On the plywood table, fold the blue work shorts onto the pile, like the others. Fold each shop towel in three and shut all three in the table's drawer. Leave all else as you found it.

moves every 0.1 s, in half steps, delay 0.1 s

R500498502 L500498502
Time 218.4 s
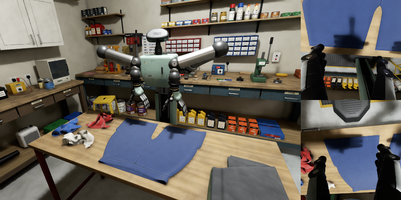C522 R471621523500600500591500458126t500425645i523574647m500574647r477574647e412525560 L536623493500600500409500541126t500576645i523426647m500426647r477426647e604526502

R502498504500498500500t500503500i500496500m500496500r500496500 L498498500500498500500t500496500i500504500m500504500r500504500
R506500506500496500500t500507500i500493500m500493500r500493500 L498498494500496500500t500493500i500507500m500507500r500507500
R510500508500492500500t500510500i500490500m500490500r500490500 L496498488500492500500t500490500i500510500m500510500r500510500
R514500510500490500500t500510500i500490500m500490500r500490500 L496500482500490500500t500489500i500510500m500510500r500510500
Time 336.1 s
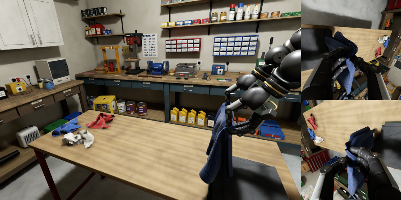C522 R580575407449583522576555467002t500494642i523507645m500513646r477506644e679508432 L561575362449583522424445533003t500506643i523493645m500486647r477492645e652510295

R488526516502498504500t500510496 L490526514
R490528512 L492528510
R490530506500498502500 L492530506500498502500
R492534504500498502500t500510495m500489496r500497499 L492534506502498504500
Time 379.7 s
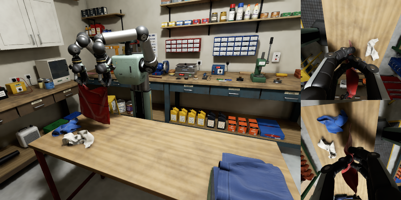C522 R373575527500600500542500591000t500495642i523503644m500512647r477504644e363498604 L423574504500600500459500409000t500502642i523502644m500486649r477501644e487497548

hold
hold
hold
hold
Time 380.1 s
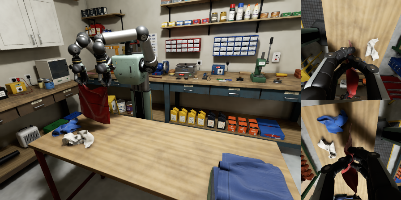C522 R373575527500600500542500591000t500495642i523503644m500512647r477504644e363498604 L423574504500600500459500409000t500502642i523502644m500486649r477501644e487497548

hold
hold
hold
R500496502498500502500 L502494500498502502500
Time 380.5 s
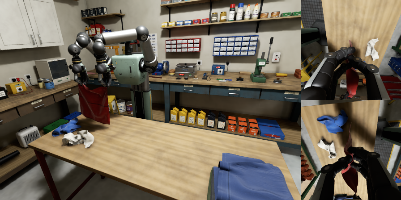C522 R373575527500600500542500591000t500495642i523503644m500512647r477504644e363498604 L423574504500600500459500409000t500502642i523502644m500486649r477501644e487497548

R502492498496500502500 L506488496496502502500
R502488496494500502500 L510480494494500502500
R502484494492500504500 L512474490492500504500
R502480492490498504500 L514468486490500504500
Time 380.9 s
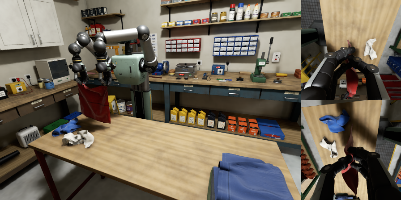C522 R373573526498600497542503591000t500495642i523503644m500512647r477504644e363498605 L424571503498600497458497409000t500502642i523502644m500486649r477501644e488496549

R504480490488498504500 L516464484488500504500
R502484488488500504500 L516470482488500504500
R500488486488500506500 L514478482488500506500
R500494482486500506500 L512488478486500506500
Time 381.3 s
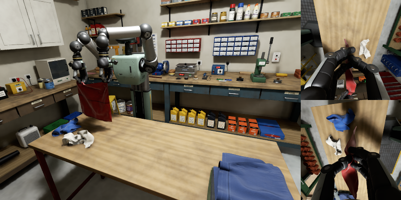C522 R373569523495599489541512590000t500495642i523503644m500512647r477504644e362496607 L427565499495599489458488410000t500502642i523502644m500486649r477501644e493493551

R500498478484500506500 L510492474484500508500
R498500474482500508500 L506494470482500508500e524500498
R496502472482500508500 L505494466482500508500
R494502470482500508500 L503496464482500508500e522512486
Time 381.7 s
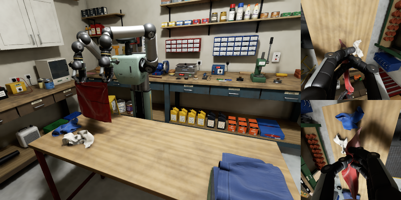C522 R373569517489597477540525588000t500495642i523503644m500512647r477504644e361496607 L429563492490597477459475412000t500502642i523502644m500486649r477501644e499493551

R493502468482500508500 L501496464482500508500e522522476
R495502468482500506500 L501498466484500508500
R496502474484500506500 L504496470486500506500
R496502484488500506500 L504496480488500504500
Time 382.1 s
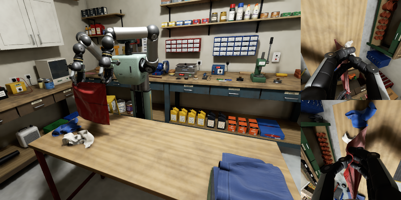C522 R371570509484593465538538584000t500495642i523503644m500512647r477504644e359498607 L429563483484593466461462416000t500502642i523502644m500486649r477501644e505496548

R496500492492500504500 L502496488492500504500
L500498496
R500498500
hold
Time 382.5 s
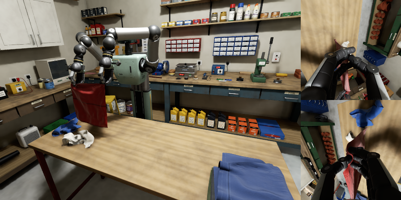C522 R371570507482590461537543582000t500495642i523503644m500512647r477504644e359498607 L430563480482591462462458418000t500502642i523502644m500486649r477501644e507497547

hold
hold
hold
R498498506
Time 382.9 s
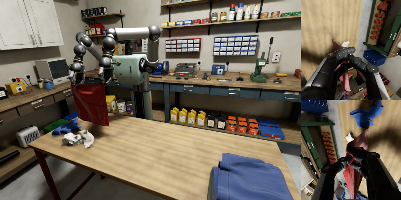C522 R371570507482590461537543583000t500495642i523503644m500512647r477504644e359498606 L430563480482591462462458418000t500502642i523502644m500486649r477501644e507497547

L500498504
hold
L500498504
hold
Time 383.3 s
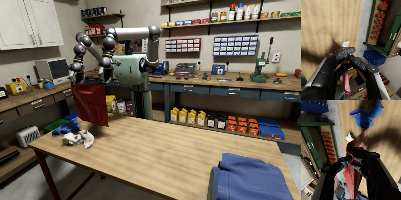C522 R370570507482590461537543582000t500495642i523503644m500512647r477504644e359498607 L429563480482591462462458418000t500502642i523502644m500486649r477501644e507497547

hold
hold
hold
hold
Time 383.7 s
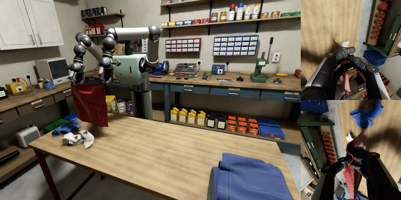C522 R370570507482590461537543582000t500495642i523503644m500512647r477504644e359498607 L430563480482591462462458418000t500502642i523502644m500486649r477501644e507497547

hold
hold
hold
hold
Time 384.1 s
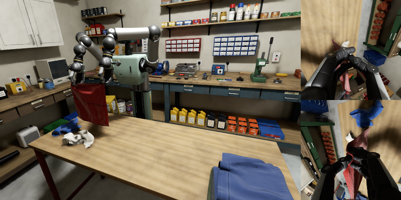C522 R370570507482590461537543582000t500495642i523503644m500512647r477504644e359498607 L430563480482591462462458418000t500502642i523502644m500486649r477501644e507497547

hold
hold
hold
hold
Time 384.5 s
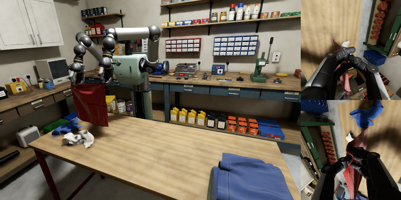C522 R370570507482590461537543582000t500495642i523503644m500512647r477504644e359498607 L430563480482591462462458418000t500502642i523502644m500486649r477501644e507497547

hold
R500506506 L502502506
R502514508502500500500 L504506508
R504522512502500498500 L504510512502500498500
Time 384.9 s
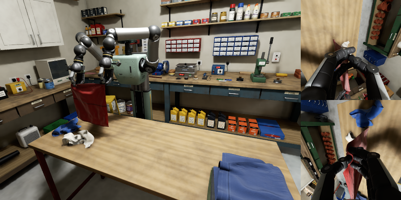C522 R371571508482591461537543583000t500495642i523503644m500512647r477504644e358498607 L430563481482591462462458418000t500502642i523502644m500486649r477501644e507497547

R504528514502500498500 L506516514
R506536518504500498500 L508520518504500498500
R508538522506500498500 L510522520504498498500
R510536526506500496500 L512524524506498496500
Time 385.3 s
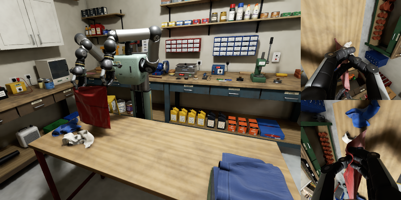C522 R372578510484592464538540584000t500495642i523503644m500512647r477504644e356500606 L431567484483592464462460417000t500502642i523502644m500486649r477501644e508498546

R512530530508500496500e494506498 L512524530508500496500
R515526536510500496500e498502498 L515522534508500496500
R519524538510500496500 L519522538510500496500
R519524540510500496500 L519522540510500496500
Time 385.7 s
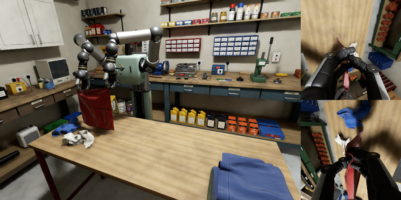C522 R375585517486594470539533586000t500495642i523503644m500512647r477504644e354501606 L434573490486594469461466414000t500502642i523502644m500486649r477501644e510499545

R519524540510500496500 L519524540510500496500
R517524540510500496500 L519524540510500496500
R515524538510500496500 L517524538510500496500e504502500
R515526536508500496500 L517526538508500494500
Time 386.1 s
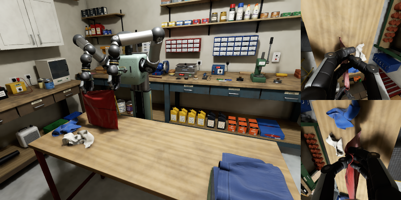C522 R379591525489597476539526588000t500495642i523503644m500512647r477504644e352502606 L438579498489596476460473412000t500502642i523502644m500486649r477501644e514500545

R517526536508500496500 L517526536508500494500
R515526536510500496500 L517526536510500496500
R515526534510500496500 L517526536510500496500
R517526534510500496500 L517526536508500496500
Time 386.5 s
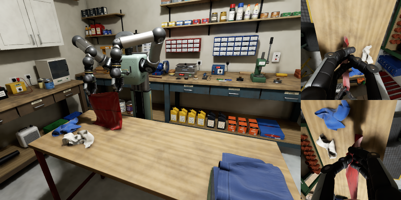C522 R382597532492598483540519590000t500495642i523502644m500512647r477504644e350504606 L441585506492598482460481411000t500501642i523502644m500486649r477501644e516501544

R515526534508500496500 L517526536508500496500
R515526534508500496500e494508496 L517526536510500496500
R515528534508500494500e496508494 L515528536510500496500
R513528532510500496500e494512492 L515528534508500496500
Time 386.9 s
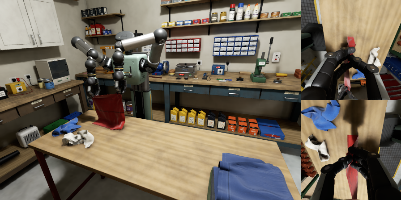C522 R385603539495599489541512591000t500495642i523502644m500512647r477504644e348506605 L445591513495599489459488409000t500501642i523502644m500486649r477501644e518503543

R513528532510500496500 L515528534508500496500
R513528532508500496500 L515530534508500496500
R513530532506500496500 L515530534508500496500
R515530534506500496500 L515530534508500496500
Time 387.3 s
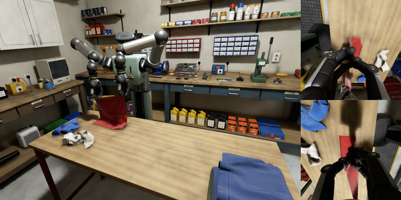C522 R388609545498600495541505591000t500495642i523502644m500512647r477504644e346509604 L448598520498600495459495409000t500501642i523502644m500486649r477501644e519505541

R515530532508500496500 L515530534508500498500
R513530532508500498500 L515532532508500498500e502510492
R512530530508500498500 L517532532508500496500
R513532532508500496500 L517530532508500496500
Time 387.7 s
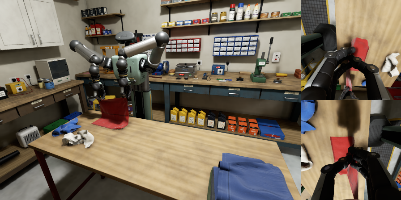C522 R391616552500600501541499591000t500495642i523502644m500512647r477504644e344512602 L451605527500600501459501409000t500501642i523502644m500486649r477501644e520508539

R511530532508500496500 L515530532508500496500
R510526528506500498500 L512528528506500496500
R508524524506500498500 L510524526506500498500
R508518520504500498500 L508518520
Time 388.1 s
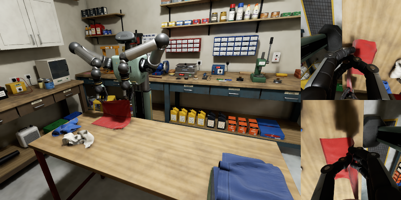C522 R394623558503600506541493591000t500495642i523502644m500512647r477504644e343516600 L454612533503600506459507409000t500501642i523502644m500486649r477501644e520511537

R506512516502500498500e500504496 L506512514502500498500
L504504510
hold
L500498502
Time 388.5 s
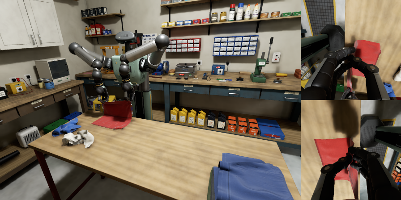C522 R395625560504600508541491591000t500495642i523502644m500512647r477504644e343517599 L455614536504600508459509409000t500501642i523502644m500486649r477501644e520512536

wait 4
R498500502 L500498502
hold
hold
R500498502 L500500502
hold
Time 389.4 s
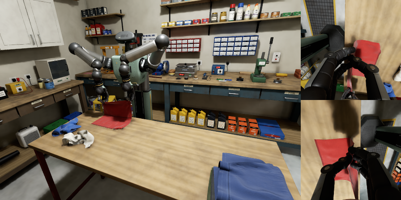C522 R394625560504600508541491591000t500495642i523502644m500512647r477504644e343518599 L455614535504600508459509409000t500501642i523502644m500486649r477501644e520512536

R500500504502500500500 L500500504
R502504506 L500504506502500500500
R504510510504500498500 L502512508506500498500
R506514514506500496500 L504518510506500498500
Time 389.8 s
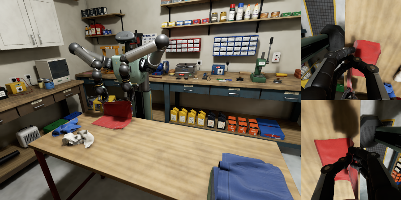C522 R395626560504600509541491591000t500495642i523502644m500512647r477504644e343518599 L455615536504600508459509409000t500501642i523502644m500486649r477501644e520513536

R508518516508500496500 L504522514508502498500
R510520518510500496500 L504526516510502496500e494530478
R508522516510500496500 L504528514510500496500e490536476
R506524512510500496500 L504530510510500496500e486530480
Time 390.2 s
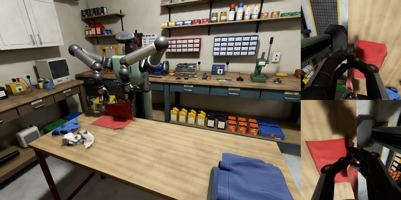C522 R396630563507599515541484590000t500495642i523502644m500512647r477504644e343521597 L456620538506599514459516410000t500501642i523502644m500486649r477501644e519517533

R504524508510500494500 L500530504510500496500
R500522504512500494500 L498530500512500494500
R498524500514500494500 L496532496514500492500
R498524498516500494500 L494532492516500492500
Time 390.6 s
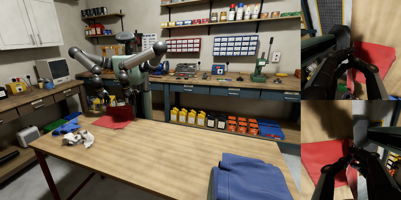C522 R397635565510597523540475588000t500495642i523502644m500512647r477504644e343526594 L456626539510597523459525412000t500501642i523502644m500486649r477501644e515522529

R498524498516500492500 L494532490516500494500
R498522496514500492500 L494530488514500494500
R498520496514500494500 L492530488514500494500
R498518498514500494500 L492526488514500494500
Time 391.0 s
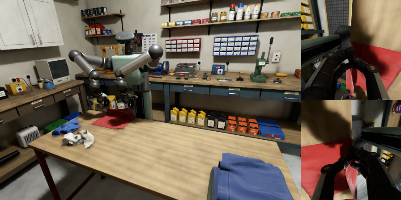C522 R397640564516593534538463585000t500495642i523502644m500512647r477504644e344532589 L455634536515593534461537416000t500501642i523502644m500486649r477501644e508528525

R496516496512500494500 L492526486512500494500e464536485
R496514492512500494500 L490524484512500496500e466542485
R496514490512500496500 L488522482512500496500
R494514490512500496500 L488520480512500494500
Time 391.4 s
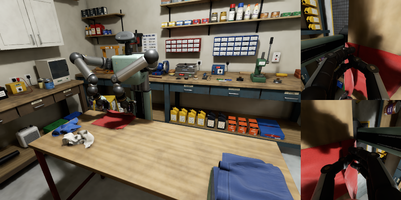C522 R396644562520588543536453580000t500495642i523502644m500512647r477504644e347536586 L453640533519588543463547420000t500501642i523502644m500486649r477501644e500535522

R494512490512500496500 L488520478510500494500
R492512490512500496500 L486522478510500496500
R494512490510500494500 L488520478510500496500
R494510490508500494500 L490518480510500494500
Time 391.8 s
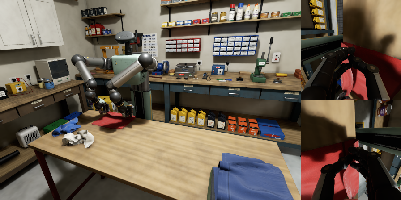C522 R395647560523583551535444575000t500495642i523502644m500512647r477504644e352540581 L451644528523583550465555424000t500501642i523502644m500486649r477501644e490540521

R496508492508500496500 L492514486508500496500
R498506496506500498500e518522486 L494510492504500498500
Re508520492 L498504496502500498500
R500500502 L500500500
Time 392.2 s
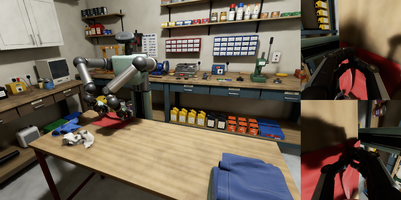C522 R394649558525579556533439572000t500495642i523502644m500512647r477504644e356544578 L449648524525579555467561428000t500501642i523502644m500486649r477501644e481544521

L500498502500500500500
hold
R500498502
hold
R500502502502500500500 L500504502502500500500
